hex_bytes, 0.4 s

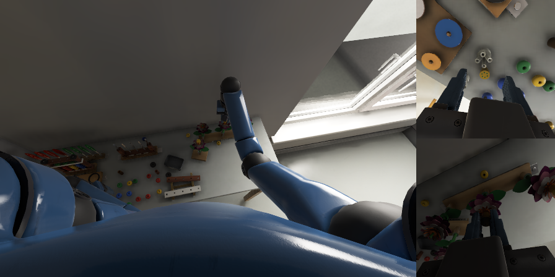R 87 694 481, 0 100 -1, 100 0 -4, 17. L -493 820 127, 0 100 0, 76 0 65, 63. Base. Head 3 62. Camera 869, 0 88 47, 100 0 0

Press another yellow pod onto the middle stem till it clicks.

7FB8078DE800800800E6C800800800800800800547800800800800800
